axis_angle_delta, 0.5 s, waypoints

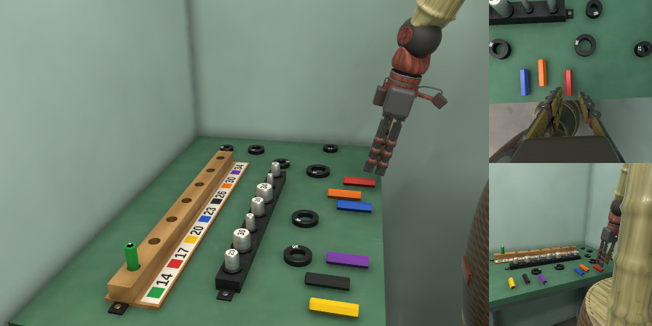R 378 -172 864, 21 -1 -98, 0 -100 0, 35. Camera 419 789 1268, 24 -88 -40, -97 -25 -3

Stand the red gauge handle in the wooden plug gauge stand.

position: 0.8 0.5 -4.0; rotation: -0.18 -0.97 -0.14 0.1; gripper: 1.4
